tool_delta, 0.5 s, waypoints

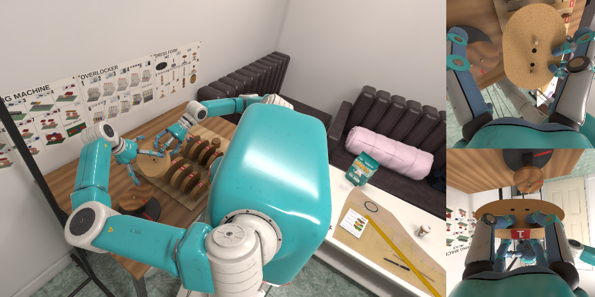R -161 655 714, -58 60 -55, 13 -60 -79, 27, tips 0 -19 121, 20 0 122, 0 21 122, -21 0 122. L -219 646 639, 40 82 41, -10 -40 91, 126, tips 0 90 112, 90 0 112, 0 -90 112, -90 0 112. Base. Camera 917, 9 65 76, 99 -13 0

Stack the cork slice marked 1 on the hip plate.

R504518514494500493486t500529480i458501460m500458463r542501462 L500500501500500500500i500500500m500499500r500500500 B500500501
